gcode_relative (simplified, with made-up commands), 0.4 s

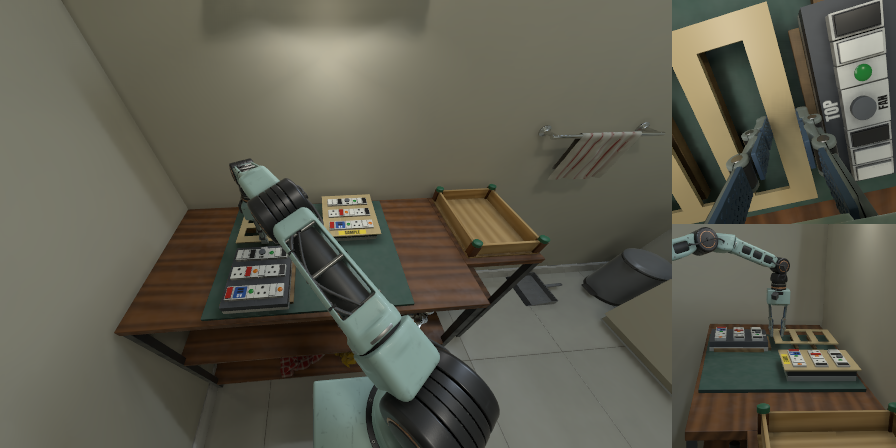R 611 359 70, -1 -1 -100, -100 0 1, 30. Base. Camera 2 129 710, 71 -5 -70, -8 -100 0

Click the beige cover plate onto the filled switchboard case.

G91 G1 X-53.7 Y0.1 Z40.0 A0.0 B0.0 C0.0 S17.7
